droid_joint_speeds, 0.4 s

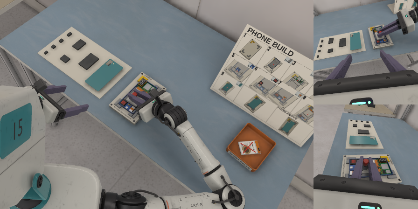R joints 29 70 -27 120 -98 44 -7, 524 -213 51, 62 57 -54, 68 -73 1, 18. L joints 81 27 -58 132 -121 93 57, 428 -14 152, 59 -45 -67, -61 -79 0, 100. Torso joints 262. Base. Camera -98 -254 1061, 50 -4 -86, 4 -100 8

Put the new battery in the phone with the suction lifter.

[-0.01, 0.02, 0.01, -0.01, 0.04, -0.01, -0.04, 1.00, 0.00, 0.00, 0.00, 0.00, 0.00, 0.00, 0.00, 0.22, 0.000, 0.000, 0.000, 0.000]
